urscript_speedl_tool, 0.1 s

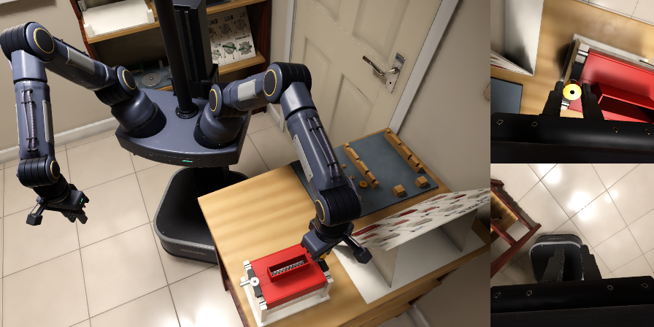R -504 858 485, 0 100 0, -99 0 16, 24. L 162 800 346, 0 100 0, -84 0 -55, 25. Base. Camera 969, -2 79 62, 100 3 0

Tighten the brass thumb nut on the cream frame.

speedl(in_tool([0.000, 0.000, 0.000, 0.00, 0.00, 0.00]), a=5) # right
rq_move(200) # right
speedl(in_tool([0.001, 0.001, 0.000, 0.05, -0.05, 1.85]), a=5) # left
rq_move(254) # left
set_base([0.000, 0.000, 0.00])
